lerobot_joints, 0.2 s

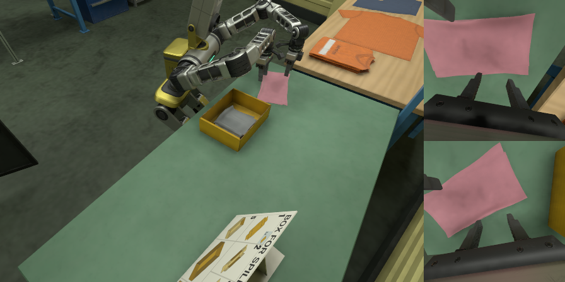R joints 120 7 -95 92 -65 88 -87, 377 44 908, 9 -2 -100, -16 -99 0, 54. L joints 124 27 -115 81 -59 87 37, 493 147 903, 0 0 -100, 16 99 0, 54. Torso joints 216. Base. Camera 498 -1046 1622, -22 61 -76, 93 36 2
{"right_j1.pos": 120.2, "right_j2.pos": 6.7, "right_j3.pos": -95.4, "right_j4.pos": 92.1, "right_j5.pos": -65.1, "right_j6.pos": 88.0, "right_j7.pos": -87.2, "right_grip.pos": 49, "left_j1.pos": 124.0, "left_j2.pos": 27.4, "left_j3.pos": -115.4, "left_j4.pos": 81.2, "left_j5.pos": -59.4, "left_j6.pos": 87.3, "left_j7.pos": 37.2, "left_grip.pos": 49, "t1.pos": 216.1, "forward.pos": 0.0, "left.pos": 0.0, "turn_left.pos": 0.0}

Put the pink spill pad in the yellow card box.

{"right_j1.pos": 117.4, "right_j2.pos": 3.6, "right_j3.pos": -95.3, "right_j4.pos": 90.0, "right_j5.pos": -67.6, "right_j6.pos": 86.8, "right_j7.pos": -94.6, "right_grip.pos": 49, "left_j1.pos": 122.7, "left_j2.pos": 24.2, "left_j3.pos": -116.4, "left_j4.pos": 79.7, "left_j5.pos": -58.8, "left_j6.pos": 85.1, "left_j7.pos": 46.2, "left_grip.pos": 51, "t1.pos": 216.1, "forward.pos": 0.0, "left.pos": 0.0, "turn_left.pos": 0.0}
